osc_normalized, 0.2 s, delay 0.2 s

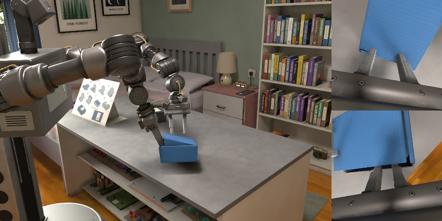R 530 -52 727, 36 4 -93, 4 -100 -3, 22. L 607 73 713, 4 -37 -93, -99 -11 0, 45. Base. Camera 564 -1148 1209, -1 95 -31, 100 0 -3

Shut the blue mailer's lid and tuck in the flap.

[-0.037, -0.088, 0.089, 0.037, -0.031, -0.083, 0.59, 0.001, 0.000, -0.073, 0.000, 0.000, 0.000, 0.18, 0.000, 0.000, 0.000]
